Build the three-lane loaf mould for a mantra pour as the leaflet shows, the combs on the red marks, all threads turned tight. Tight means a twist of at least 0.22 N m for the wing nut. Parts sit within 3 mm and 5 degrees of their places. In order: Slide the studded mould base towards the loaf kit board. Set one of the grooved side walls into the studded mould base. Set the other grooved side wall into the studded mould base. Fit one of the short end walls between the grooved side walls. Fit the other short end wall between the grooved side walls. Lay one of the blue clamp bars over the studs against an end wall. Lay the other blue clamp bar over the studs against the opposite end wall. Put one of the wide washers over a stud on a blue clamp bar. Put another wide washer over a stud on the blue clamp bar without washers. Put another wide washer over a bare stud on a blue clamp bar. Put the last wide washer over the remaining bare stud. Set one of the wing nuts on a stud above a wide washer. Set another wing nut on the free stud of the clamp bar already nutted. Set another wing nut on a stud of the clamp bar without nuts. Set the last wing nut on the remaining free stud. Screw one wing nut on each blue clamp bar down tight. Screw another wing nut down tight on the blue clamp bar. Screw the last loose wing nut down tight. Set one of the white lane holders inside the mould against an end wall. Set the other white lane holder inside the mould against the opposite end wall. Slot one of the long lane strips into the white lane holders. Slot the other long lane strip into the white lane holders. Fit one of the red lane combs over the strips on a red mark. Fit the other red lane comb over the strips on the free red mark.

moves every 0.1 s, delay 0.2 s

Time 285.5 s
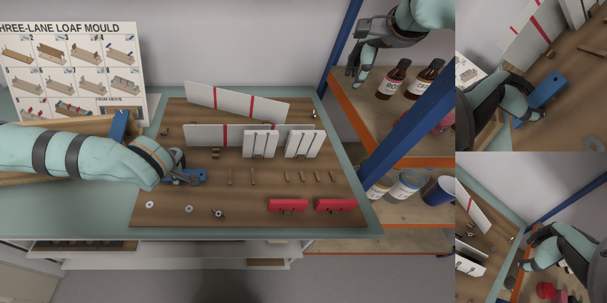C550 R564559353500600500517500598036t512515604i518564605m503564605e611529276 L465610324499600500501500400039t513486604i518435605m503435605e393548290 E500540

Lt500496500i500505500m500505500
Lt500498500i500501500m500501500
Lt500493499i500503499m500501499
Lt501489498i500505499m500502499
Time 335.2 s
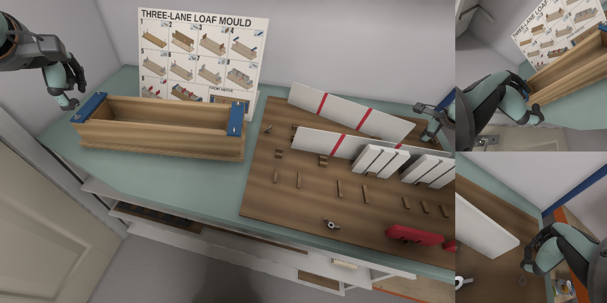C550 R636603353500600500570500571006t514526590i515550591m505537557e623544262 L431554325500600500518500402016t514481591i514441591m505463562e374516257 E500540

R463455497500492500500
R448467496500489500500
R438481496500487500500t500503499i500497499
R433492496499485500500m500500499
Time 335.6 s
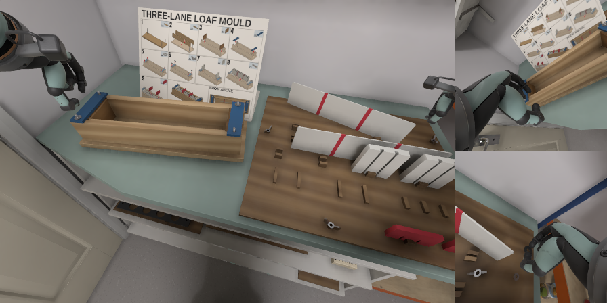C550 R621585352500600501562499579006t514526590i515550591m505537557e623537260 L431554326500600500518500402016t514481591i514441591m505463562e374516258 E500540

R432497496499485501500t501504498i501496498m500500498e494499514
R433499495500485501500i501495498e492500516
R433499495500485501500m500500498e489503521
R432499495499485501500t500505499m500501498
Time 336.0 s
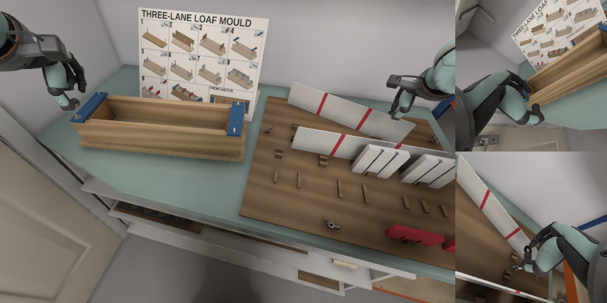C550 R592583350501600500543499590006t515526590i515550592m505537555e621536264 L431554326500600500518500402016t514481591i514441591m505463562e375516257 E500540

R432499495499485500500
R433499495500485500500
R433499495500485501500
R433499495500485501500
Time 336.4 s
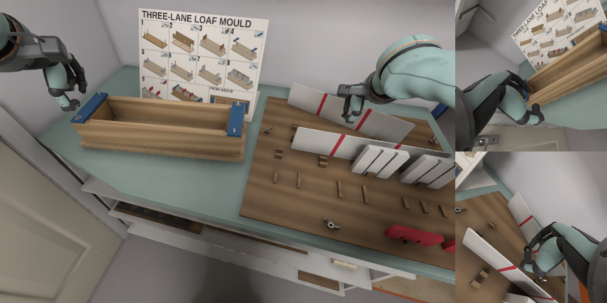C550 R566583349501600500524500597006t515525591i515550592m505538553e616538273 L431554326500600500518500402016t514481591i514441591m505463562e375516258 E500540

R434499495500485501500
R434498495500485501500
R434498494500485501500
R435499494500486501500
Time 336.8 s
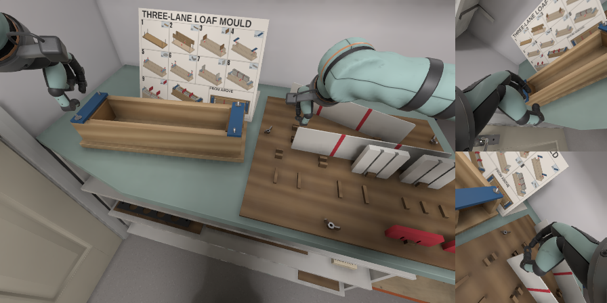C550 R532583347500600500498500600006t514526591i515550592m505538553e600541290 L431554326500600500518500402016t514481591i514441591m505463562e375516257 E500540

R440499495500487501500
R449499496501488500500
R465503497501492500500
R480505498500496501500
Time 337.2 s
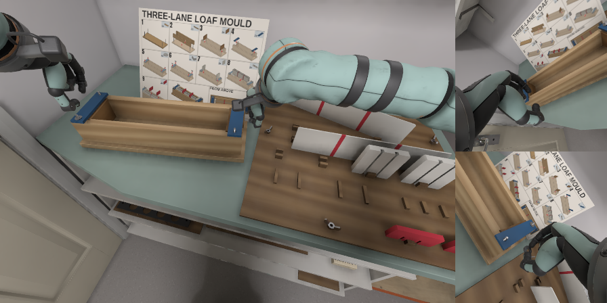C550 R506583345501600500478501598006t514526591i515550592m505538553e583543300 L431554326500600500518500402016t514481591i514441591m505463562e375516257 E500540

R492504498500498501500
hold
hold
hold
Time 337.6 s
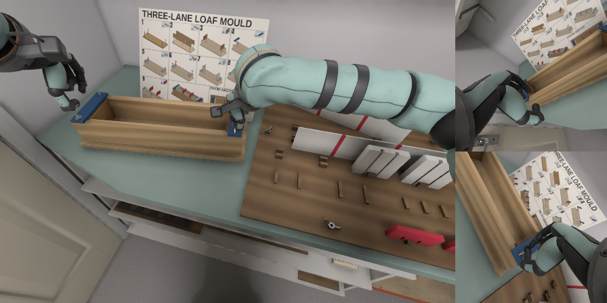C550 R500586345501600500474500597006t514526591i515550592m505538553e579545301 L431554326500600500518500402016t514481591i514441591m505463562e375516257 E500540

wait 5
R501498499
hold
R503498499
hold
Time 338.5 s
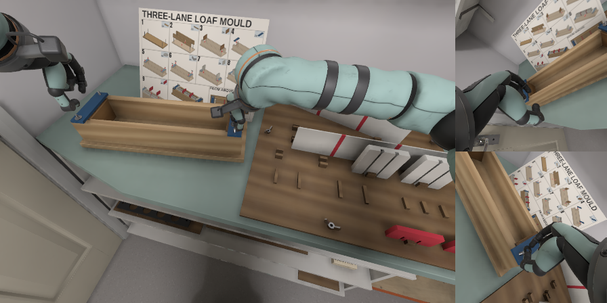C550 R501585345500600500474500597006t514526591i515550592m505538553e579545301 L431554326500600500518500402016t514481591i514441591m505463562e375516257 E500540

hold
hold
R501503500
R501507501
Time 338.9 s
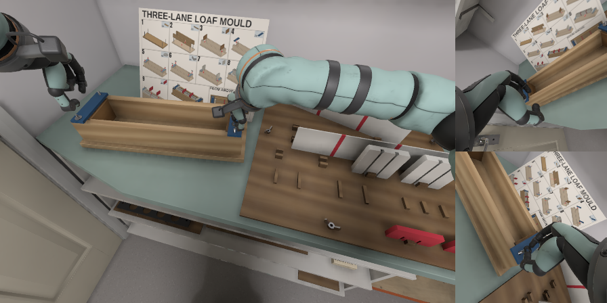C550 R501585345500600500474500597006t514526591i515550592m505538553e579545301 L431554326500600500518500402016t514481591i514441591m505463562e375516257 E500540

R501508500
R501507499
R501505499
R501503499
